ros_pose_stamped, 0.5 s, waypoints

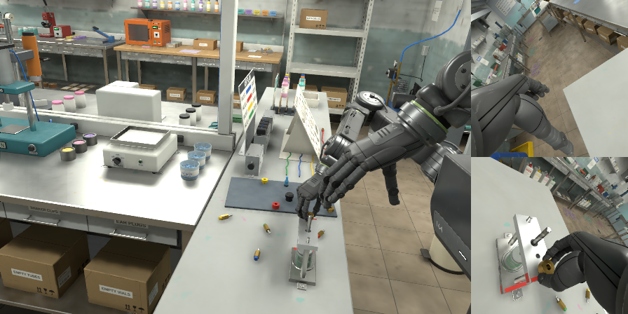R 449 -137 143, -2 -1 -100, 84 55 -2, 18, tips 13 25 104, 20 56 105, 5 56 105, -8 34 50, -18 34 46. L 486 300 455, 0 0 -100, -100 0 0, 81, tips 13 10 103, 18 -89 104, 3 -90 105, -11 -90 102, -24 -88 86. Base. Camera 665 770 719, 0 -91 -41, -100 -3 5
right_pose: {position: {x: 0.4490, y: -0.1367, z: 0.1435}, orientation: {x: -0.476, y: -0.879, z: 0.008, w: 0.005}}
right_gripper: {position: 0.0183}
right_thumb: {thumb_x: 0.0128, thumb_y: 0.0254, thumb_z: 0.1041}
right_index: {index_x: 0.0197, index_y: 0.0562, index_z: 0.1052}
right_middle: {middle_x: 0.0053, middle_y: 0.0564, middle_z: 0.1046}
right_ring: {ring_x: -0.0082, ring_y: 0.0337, ring_z: 0.0503}
right_little: {little_x: -0.0178, little_y: 0.0335, little_z: 0.0455}
left_pose: {position: {x: 0.4860, y: 0.2997, z: 0.4549}, orientation: {x: 0.707, y: -0.707, z: -0.001, w: 0.001}}
left_gripper: {position: 0.0806}
left_thumb: {thumb_x: 0.0126, thumb_y: 0.0104, thumb_z: 0.1033}
left_index: {index_x: 0.0177, index_y: -0.0890, index_z: 0.1043}
left_middle: {middle_x: 0.0033, middle_y: -0.0895, middle_z: 0.1052}
left_ring: {ring_x: -0.0105, ring_y: -0.0901, ring_z: 0.1021}
left_little: {little_x: -0.0237, little_y: -0.0879, little_z: 0.0857}
base: {forward: 0.0000, left: 0.0000, turn_left: 0.000}

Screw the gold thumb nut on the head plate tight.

right_pose: {position: {x: 0.4503, y: -0.1354, z: 0.1441}, orientation: {x: -0.892, y: -0.452, z: 0.003, w: 0.002}}
right_gripper: {position: 0.0033}
right_thumb: {thumb_x: 0.0145, thumb_y: 0.0346, thumb_z: 0.1019}
right_index: {index_x: 0.0187, index_y: 0.0509, index_z: 0.1039}
right_middle: {middle_x: 0.0052, middle_y: 0.0515, middle_z: 0.1032}
right_ring: {ring_x: -0.0082, ring_y: 0.0343, ring_z: 0.0486}
right_little: {little_x: -0.0179, little_y: 0.0346, little_z: 0.0433}
left_pose: {position: {x: 0.4861, y: 0.2996, z: 0.4549}, orientation: {x: 0.707, y: -0.707, z: -0.001, w: 0.001}}
base: {forward: 0.0001, left: -0.0002, turn_left: 0.000}
